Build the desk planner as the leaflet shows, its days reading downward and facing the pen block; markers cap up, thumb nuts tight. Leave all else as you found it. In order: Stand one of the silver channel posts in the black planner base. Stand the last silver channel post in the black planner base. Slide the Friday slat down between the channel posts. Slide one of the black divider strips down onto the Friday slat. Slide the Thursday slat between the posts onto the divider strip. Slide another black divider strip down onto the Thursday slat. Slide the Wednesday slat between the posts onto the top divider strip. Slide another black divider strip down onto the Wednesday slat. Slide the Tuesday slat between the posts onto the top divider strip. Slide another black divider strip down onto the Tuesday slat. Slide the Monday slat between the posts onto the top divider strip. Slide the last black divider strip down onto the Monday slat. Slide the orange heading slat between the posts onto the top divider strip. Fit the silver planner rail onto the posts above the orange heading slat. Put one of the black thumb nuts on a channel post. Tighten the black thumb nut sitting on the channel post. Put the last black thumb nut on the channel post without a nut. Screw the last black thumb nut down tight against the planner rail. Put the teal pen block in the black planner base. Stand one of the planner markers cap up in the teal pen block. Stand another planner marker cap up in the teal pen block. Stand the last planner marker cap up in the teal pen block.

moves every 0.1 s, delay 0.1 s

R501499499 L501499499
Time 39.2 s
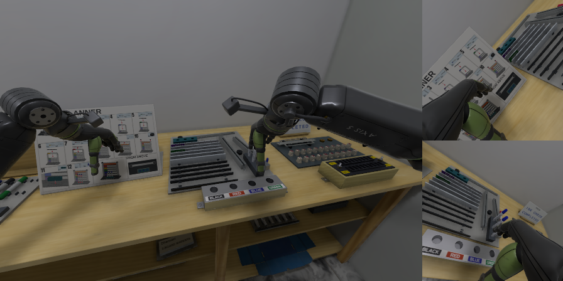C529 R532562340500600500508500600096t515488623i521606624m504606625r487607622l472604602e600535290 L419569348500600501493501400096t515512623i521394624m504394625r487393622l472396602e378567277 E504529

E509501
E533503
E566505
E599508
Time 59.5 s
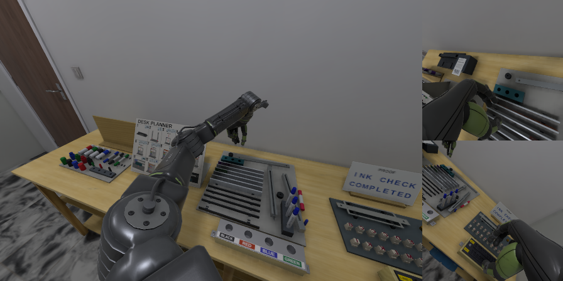C533 R625562254500600499522501597036t515521624i524572625m506573625r490540566l478539560e611557170 L536602404513596476545473415027t515473623i523431625m506431624r490460565l479461559e480572354 E558533

L517512478509530504500i500499501
L517512477509531505500
L517512477509531505500
L516512477510532504500
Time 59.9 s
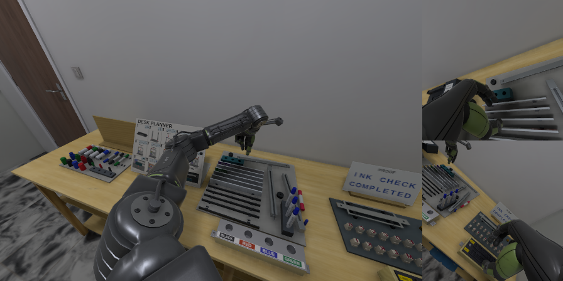C533 R625562254500600499522501597036t515521624i524572625m506573625r490540566l478539560e611557170 L543608395498599488503488401033t515477624i524429626m506429625r490460566l479461560e474576353 E558533

L515512477510531504500
L515512477509531504500e490501499
L515513477509531504500e491500499
L516513477509531504500e492502499
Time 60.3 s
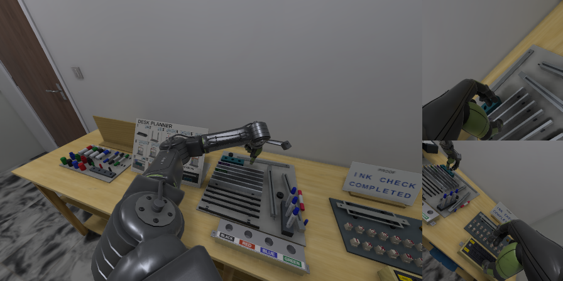C533 R625562254500600500522501597036t515521624i524572625m506573625r490540566l478539560e611557170 L550614387489599506457501410033t515477624i524429626m506429625r490460566l479461560e469578353 E558533

L515513477509531505500e493503499
L515513477509531505500e494502499
L515512477509532504500
L514513478510531504500
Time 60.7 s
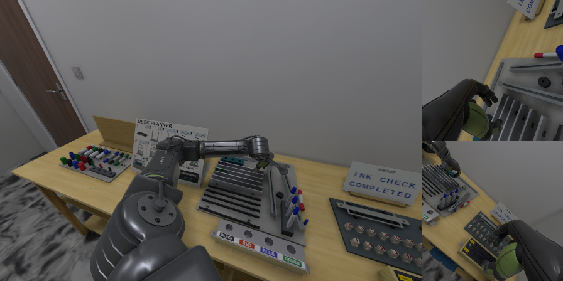C533 R625562254500600500522501597036t515521624i524572625m506573625r490540566l478539560e611557170 L557620378489596526420507440033t515477624i524429626m506429625r490460566l479461560e465578352 E558533

L513514478510531504500
L514513477509531504500
L513513478509531505500
L513512479509530505500
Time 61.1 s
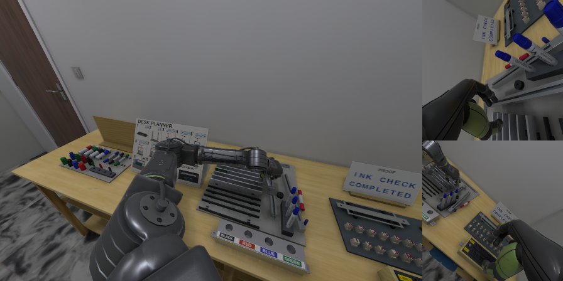C533 R625562254500600500522500597036t515521624i524572625m506573625r490540566l478539560e611557170 L563626369499590543401507484033t515477624i524429626m506429625r490460566l479461560e464579352 E558533

L512511481508527504500
L508509485506521503500
L505505490504514502500
L502502495502507500500
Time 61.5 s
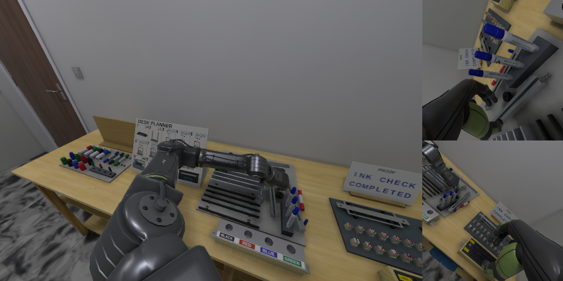C533 R625562254500600500522501597036t515521624i524572625m506573625r490540566l478539560e611557170 L568631362511585551402500521033t515477624i524429626m506429625r490460566l479461560e465580352 E558533

L500500498
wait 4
L499499500
hold
hold
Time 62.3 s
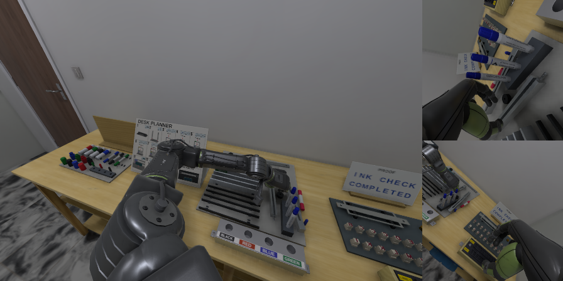C533 R625562254500600500522501597036t515521624i524572625m506573625r490540566l478539560e611557170 L569631362513585551403500525033t515477624i524429626m506429625r490460566l479461560e465580352 E558533

hold
L499506499500500501500
L500513498
L500518497
L500519498
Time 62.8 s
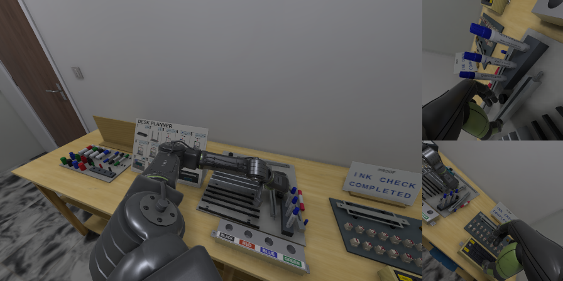C533 R625562254500600500522500597036t515521624i524572625m506573625r490540566l478539560e611557170 L569636361512585551403499525033t515477624i524429626m506429625r490460566l479461560e465581352 E558533

L500518499
L500516499
L499513499
L499509499
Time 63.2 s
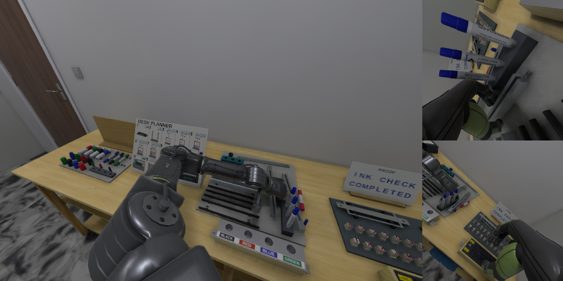C533 R625562254500600500522500597036t515521624i524572625m506573625r490540566l478539560e611557170 L569644361512585551403499525033t515477624i524429626m506429625r490460566l479461560e466585350 E558533

L499504499
L500502498
Li501498500
L500500498
Lt500496500i501504500m500504500
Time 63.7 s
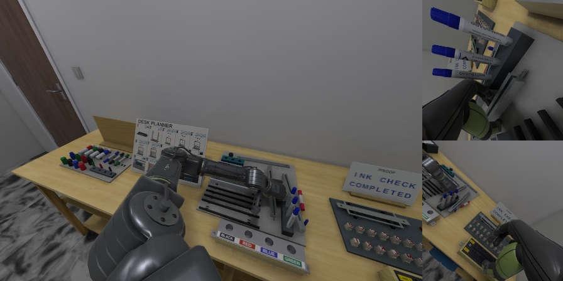C533 R626562254500600500522500597036t515521624i524572625m506573625r490540566l478539560e612557170 L569646361513585551403500524032t515477624i523432625m506429625r490460566l479461560e467586350 E558533

L501500498
Lt500496500i501504500m500504500
L501499499t500496500i500498500m500504500
L500499499m500504500
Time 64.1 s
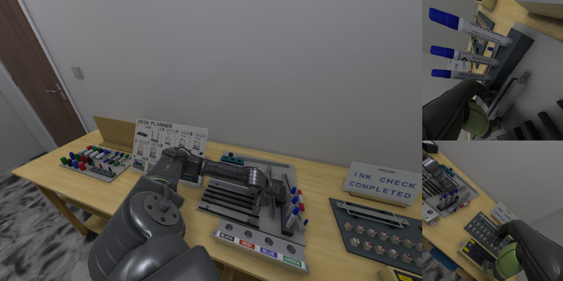C533 R625562254500600500522501597036t515521624i524572625m506573625r490540566l478539560e611557170 L569646361513585551403500525023t515473624i524436625m506433625r490460566l479461560e467586350 E558533

Lt500497500m500504500
Lt500496500m500504500
Lt500496499i500501500m500502499
Lt501486496i500506498m500506497r500500497l500500498
Lt502477492i499511497m500510495
Lt502475491i499511497m500512495r500500497l501500497
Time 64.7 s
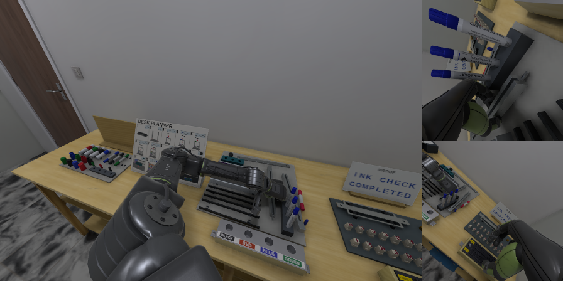C533 R626562254500600500522501597036t515521624i524572625m506573625r490540566l478539560e611557170 L569646361513585551403500525018t515469624i523437625m506437625r490460565l479461558e467586350 E558533

Li498511497m499512495r500500497
Lt501483494i499508498m499509497l501499497
Lr500500497
L500498499r500500497l500500498
L500493499l500500498
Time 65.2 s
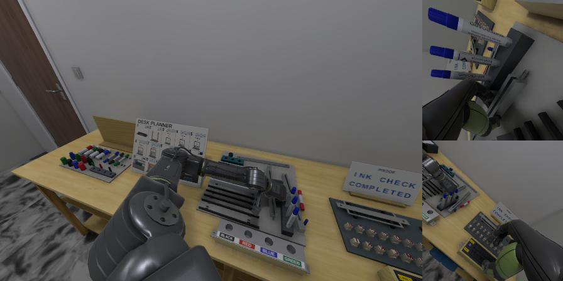C533 R625562254500600500522500597036t515521624i524572625m506573625r490540566l478539560e611557170 L570646361513585551403500525017t515469624i523437625m506437625r491460560l479460555e467587350 E558533

L500487499r499499497l500500498
L499477500
L499467500500499500500
L501457503498497498500t502481494i499509497m500510496r500499499l500499499e499481506
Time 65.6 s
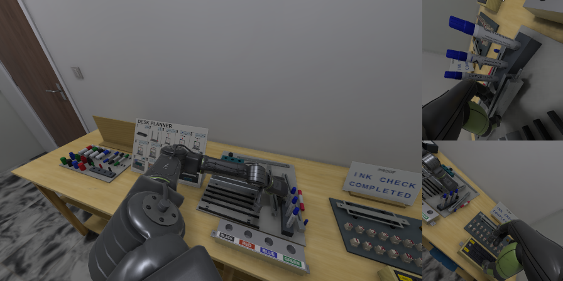C533 R625562254500600499522501597036t515521624i524572625m506573625r490540566l478539560e611557170 L569639361512585551403500524017t515469624i524437625m506437625r490459557l479460552e466584350 E558533

L503451507494495496500t502478492i498511496m499512494
L504446514490491493500t502475491i498512496m499513494r500499499
L506442519487488491500r500499499l500499499
L506441521486487490500
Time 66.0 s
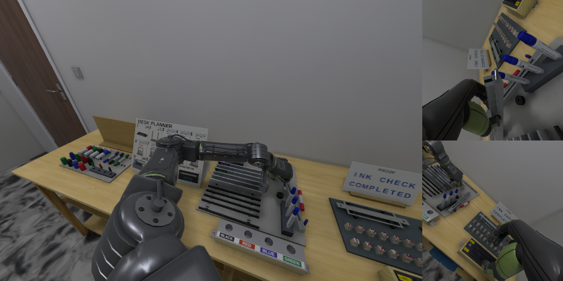C533 R625562254500600500522500597036t515521624i524572625m506573625r490540566l478539560e611557170 L571618365514589543401509513016t516469624i523437625m506437625r490458556l478459551e465577353 E558533

L506441521486487490500r500499499
L505441521486486490500
L506440521486486490500
L506441520486486490500
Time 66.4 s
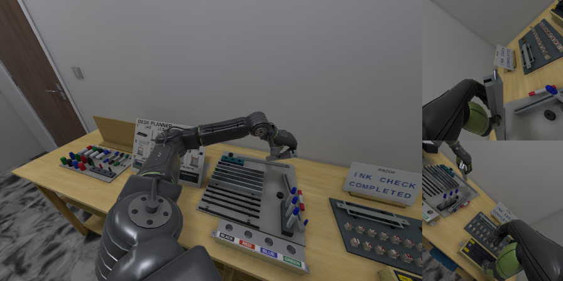C533 R625562254500600499522501597036t515521624i524572625m506573625r490540566l478539560e611557170 L574593374521594525404525489016t516469624i523437625m506437625r490457556l478458551e466571354 E558533

L506444519487487490500
L504450517489489491500e513488502
L503458514491490492500e513487502
L502469510493493495500
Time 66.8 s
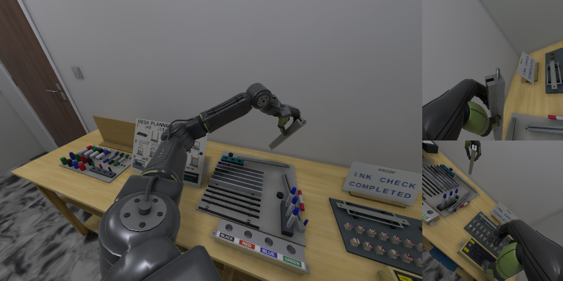C533 R625562254500600499522501597036t515521624i524572625m506573625r490540566l478539560e611557170 L577570382531594512412533467016t516469624i523437625m506437625r490457556l478458551e472566355 E558533

L502480506495496497500
L501489503498497498500
L500495500
hold
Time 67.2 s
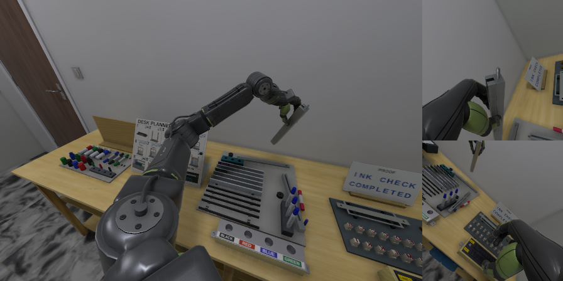C533 R625562254500600499522501597036t515521624i524572625m506573625r490540566l478539560e611557170 L578563385535593507416535459016t516469624i523437625m506437625r490457556l478458551e475563355 E558533

L499498498
hold
hold
hold
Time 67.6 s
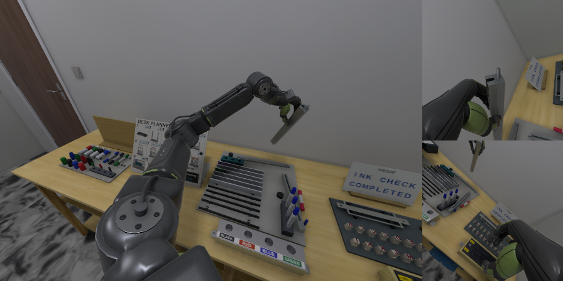C533 R625562254500600500522501597036t515521624i524572625m506573625r490540566l478539560e611557170 L578563385535593508416535459016t516469624i523437625m506437625r490457556l478458551e475563355 E558533

L499498497
hold
hold
L500498499
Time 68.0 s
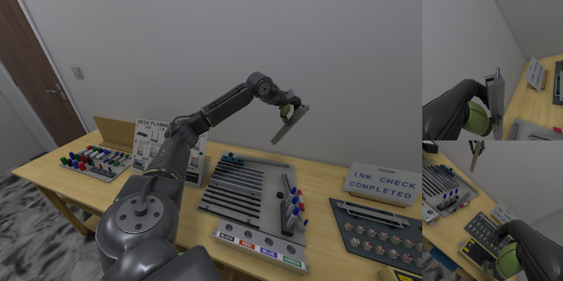C533 R625562254500600499522501597036t515521624i524572625m506573625r490540566l478539560e611557170 L577563385535593508416535459016t516469624i523437625m506437625r490457556l478458551e475563355 E558533

hold
L499498501500498499500
L498500505498494498500
L498502511496489497500
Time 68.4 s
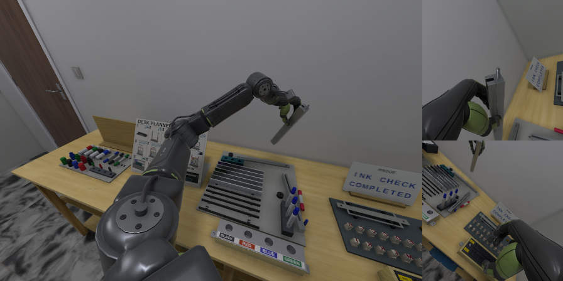C533 R625562254500600499522501597036t515521624i524572625m506573625r490540566l478539560e611557170 L577563386535593508417535457016t516469624i523437625m506437625r490457556l478458551e475563355 E558533

L497503518494483497500
L497505523491478496500
L497506526490474495500
L496506526490474494500
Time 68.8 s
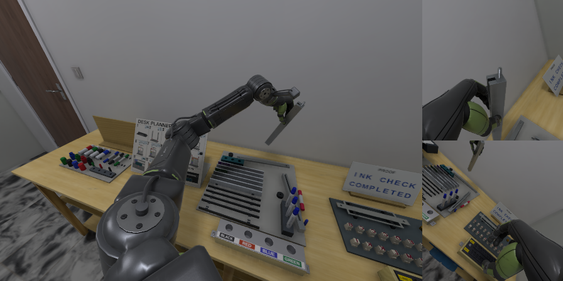C533 R625562254500600499522501597036t515521624i524572625m506573625r490540566l478539560e611557170 L577566395539592507434533432016t515469624i523437625m506437625r490457556l478458551e476564355 E558533

L496505524491476495500
L497504519493480496500
L498502513495485497500
L498501507497491498500
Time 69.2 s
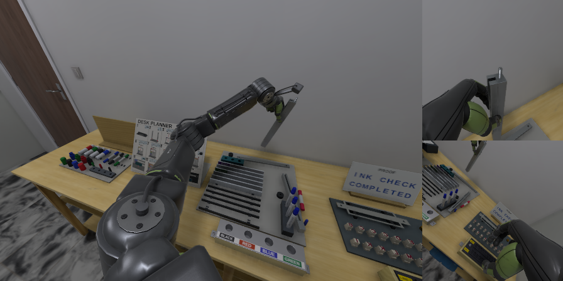C533 R625562254500600499522501597036t515521624i524572625m506573625r490540566l478539560e611557169 L576569405543590508463526411016t515469624i523437625m506437625r490457556l478458551e480565355 E558533

hold
L499498499
hold
hold
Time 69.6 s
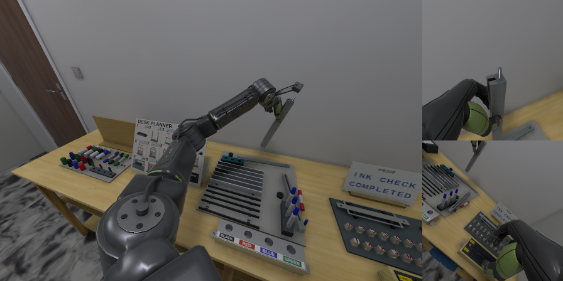C533 R625562254500600499522501597036t515521624i524572625m506573625r490540566l478539560e611557170 L575569406543590509468525409016t515469624i523437625m506437625r490457556l478458551e481565355 E558533

B499501500
B497505500
B494512500
B490519500
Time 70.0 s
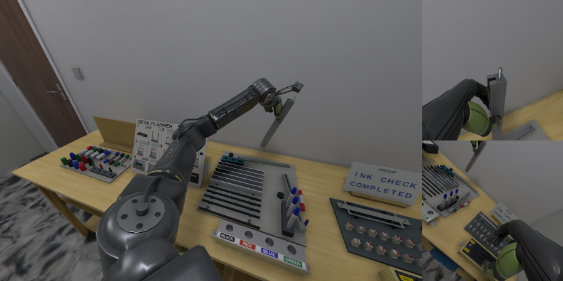C533 R625563254500600500522500597036t515521624i524572625m506573625r490540566l478539560e611557170 L575569406543590509467525409016t515469624i523437625m506437625r490457556l478458551e480565355 E558533

B486525500
B482530500
B479535500
B476540500
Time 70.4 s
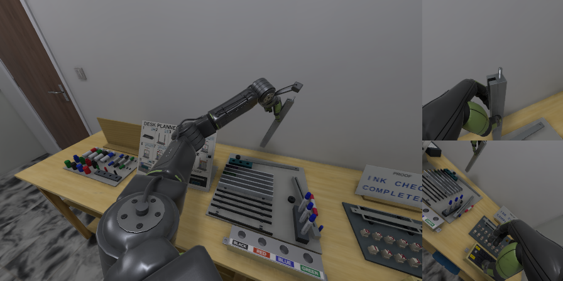C533 R625562254500600500522500597036t515521624i524572625m506573625r490540566l478539560e612557169 L575569406543590509468525409016t515469624i523437625m506437625r490457556l478458551e482565354 E558533

B474545500
B472549500
B470553500
B468555501
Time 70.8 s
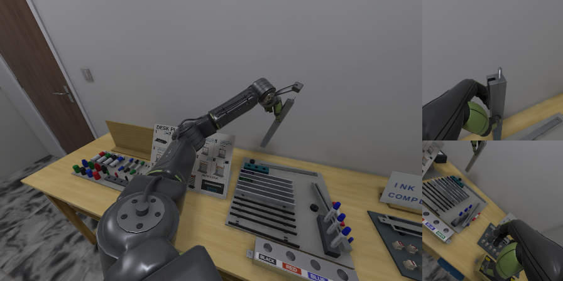C533 R625562254500600500522500597036t515521624i524572625m506573625r490540566l478539560e613557168 L575569406543590509467525409016t515469624i523437625m506437625r490457556l478458551e483565354 E558533

B466558501
B465560500
B465561500
B464562500
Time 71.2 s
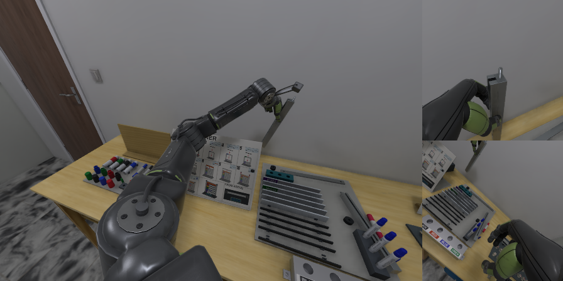C533 R625562254500600500522500597036t515521624i524572625m506573625r490540566l478539560e614557168 L575569406543590509468525409016t515469624i523437625m506437625r490457556l478458551e484565353 E558533

B464562500
B465561500
B465559500
B466558500
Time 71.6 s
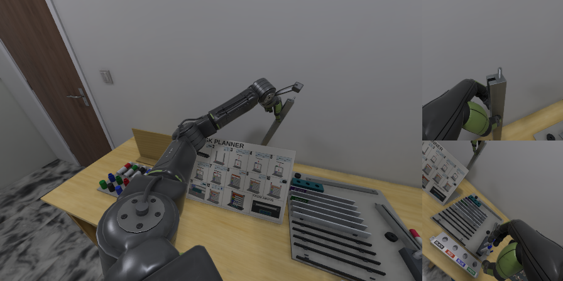C533 R625562254500600499522501597036t515521624i524572625m506573625r490540566l478539560e615557168 L576569406543590509468525409016t515469624i523437625m506437625r490457556l478458551e485565353 E558533

B468555500
B470552501
B472548501
B474544500
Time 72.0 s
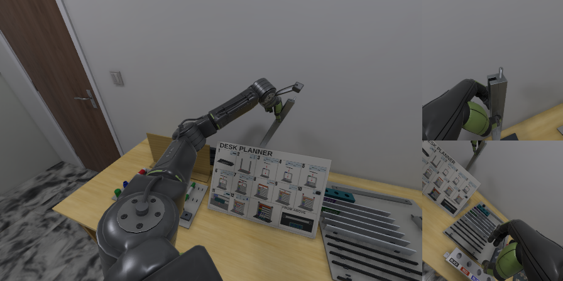C533 R626562254500600499522501597036t515521624i524572625m506573625r490540566l478539560e614557168 L576569406543590509468525409016t515469624i523437625m506437625r490457556l478458551e484565353 E558533

B477540500
B480535500
Lt501476491 B483529500
B487523500
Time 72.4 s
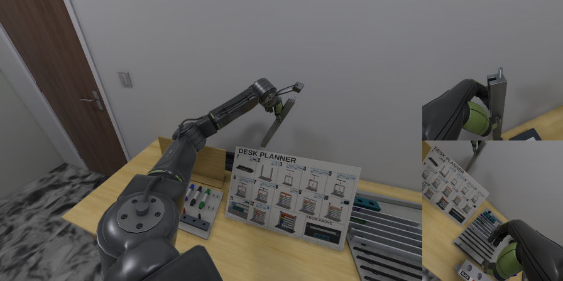C533 R626562253500600499522501597036t515521624i524572625m506573625r490540566l478539560e613557168 L576569406543590509467525409016t515469624i523437625m506437625r490457556l478458551e484565354 E558533

B490517500
B493511500
hold
hold
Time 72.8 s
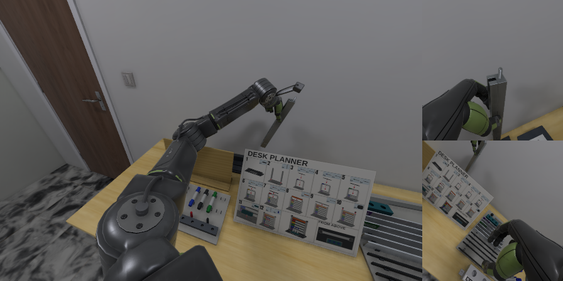C533 R626562253500600499522501597036t515521624i524572625m506573625r490540566l478539560e612557169 L576569406543590509467525409016t515469624i523437625m506437625r490457556l478458551e482565354 E558533

hold
hold
hold
hold
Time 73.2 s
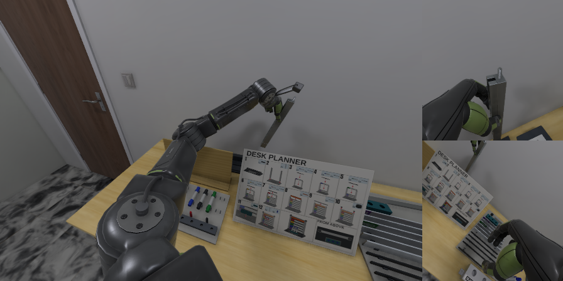C533 R625563254500600500522501597036t515521624i524572625m506573625r490540566l478539560e611557170 L575569406543590509467525409016t515469624i523437625m506437625r490457556l478458551e481565355 E558533

hold
hold
hold
hold
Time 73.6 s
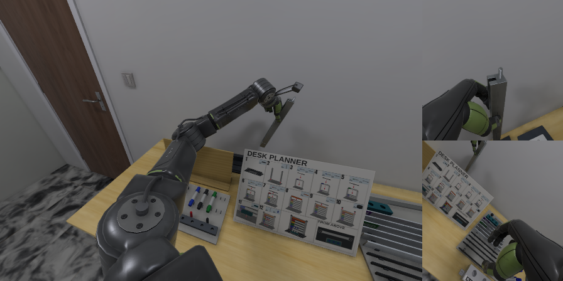C533 R625562254500600499522501597036t515521624i524572625m506573625r490540566l478539560e611557169 L575569406543590509468525409016t515469624i523437625m506437625r490457556l478458551e481565355 E558533

L500504499
L502512500
L504521501
L505527501
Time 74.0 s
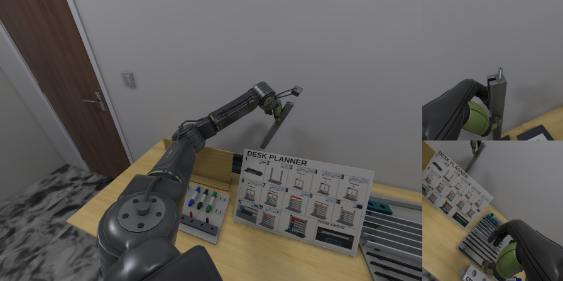C533 R625562254500600500522501597036t515521624i524572625m506573625r490540566l478539560e611557170 L576573407543590509467525409016t515469624i523437625m506437625r490457556l478458551e481567355 E558533

L506531501
L506530502
L505524501
L503515500
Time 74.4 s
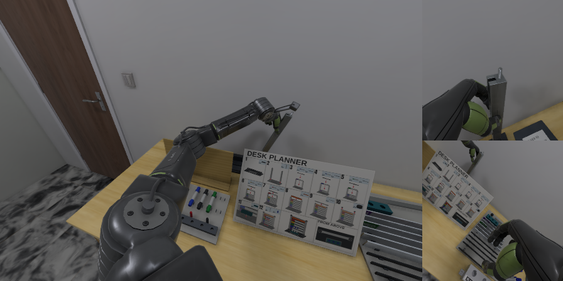C533 R625562254500600499522501597036t515521624i524572625m506573625r490540566l478539560e611557169 L579587408543590509467524409016t515469624i523437625m506437625r490457556l478458551e481572354 E558533

L501506499
hold
hold
L499497498
L498497498
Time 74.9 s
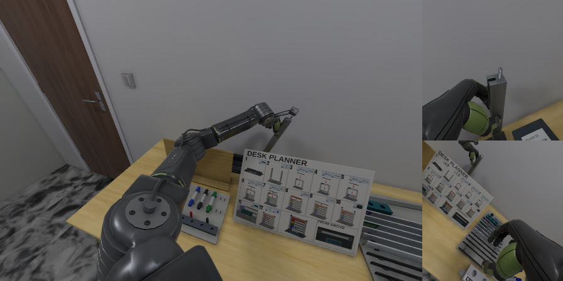C533 R625562254500600499522501597036t515521624i524572625m506573625r490540566l478539560e611557170 L580590408543590509468525409016t515469624i523437625m506437625r490457556l478458551e481574354 E558533

L494498499499500499500
L489499500499500498500
L489500500499500497500
L492502500
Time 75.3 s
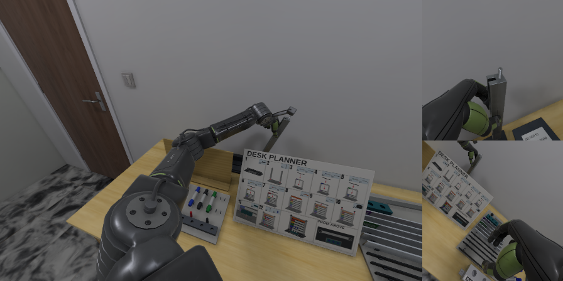C533 R625562254500600500522501597036t515521624i524572625m506573625r490540566l478539560e611557170 L578591408544589508468524408016t515469624i523437625m506437625r490457556l478458551e479574354 E558533

L496504499
L499503497
L501502495
L502499493
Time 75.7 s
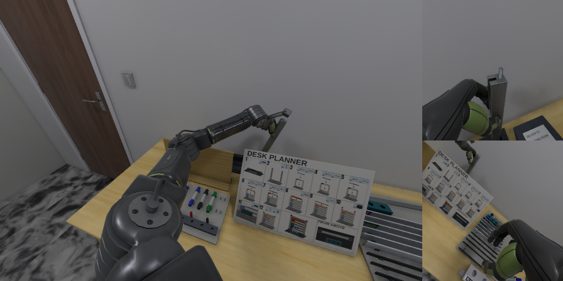C533 R625562254500600499522501597036t515521624i524572625m506573625r490540566l478539560e611557169 L576593408546588507468524408016t515469624i523437625m506437625r490457556l478458551e476575354 E558533

L503498492
L502498493499500499500
L499498498498500498500
L496497505496500498500
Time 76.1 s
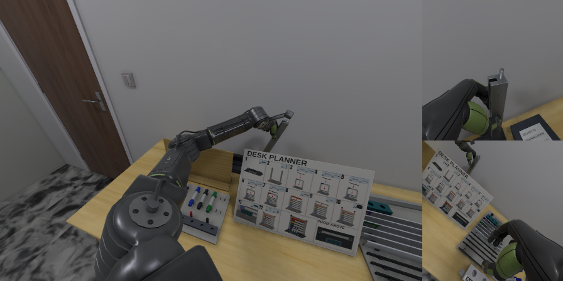C533 R625562254500600499522501597036t515521624i524572625m506573625r490540566l478539560e611557170 L577593406546588507468524408016t515469624i523438625m506437625r490457556l478458551e476576353 E558533

L495497508494499498500
L495497509494499497500
L494497509495500497500
L494497509495499497500e500495501
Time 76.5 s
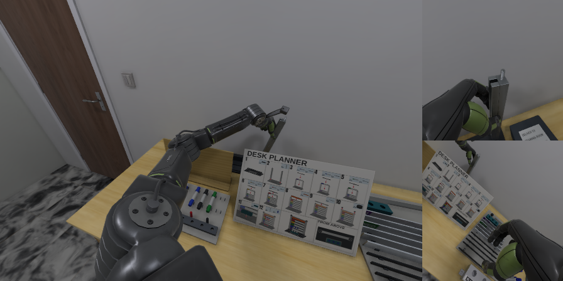C533 R625562254500600499522501597036t515521624i524572625m506573625r490540566l478539560e611557169 L576593409550587500470518406016t515469624i523438625m506437625r490457556l478458551e476575354 E558533

L495497508495499497500
L495498507495500497500
L495499506496500498500
L495499506496500498500
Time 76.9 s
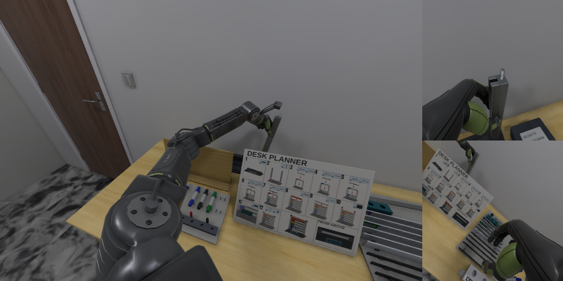C533 R625562254500600499522501597036t515521624i524572625m506573625r490540566l478539560e611557169 L574593413553584494471512405016t515469624i523438625m506437625r490457556l478458551e476574354 E558533

L496499506496500498500
L496500506497500498500
L496500506497499499500
L495500505497499499500
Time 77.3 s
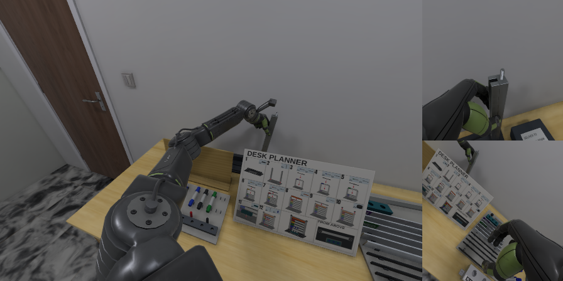C533 R625562254500600499522501597036t515521624i524572625m506573625r490540566l478539560e611557169 L572593416556582489471507405016t515469624i523438625m506437625r490457556l478458551e477574354 E558533

hold
Lt503476491i498512496
hold
hold
